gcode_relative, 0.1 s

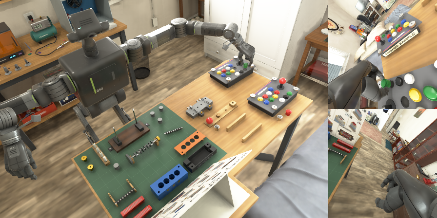R 370 -458 994, 0 0 -100, 95 -30 0, 19, tips 14 23 124, 15 71 126, 6 43 74, -10 41 66, -22 39 60. L 422 736 890, -5 20 -98, -97 -25 0, 12, tips 15 -28 124, 15 -66 125, 6 -45 64, -10 -42 57, -22 -41 52. Base. Camera 1084 -319 1735, -59 39 -70, 63 77 -10

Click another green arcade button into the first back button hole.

T1 G91 G1 X0.0 Y0.0 Z0.0 A0.0 B0.0 C0.0 S18.7
T2 G91 G1 X-0.3 Y-0.2 Z-4.1 A0.0 B0.0 C0.0 S0.0
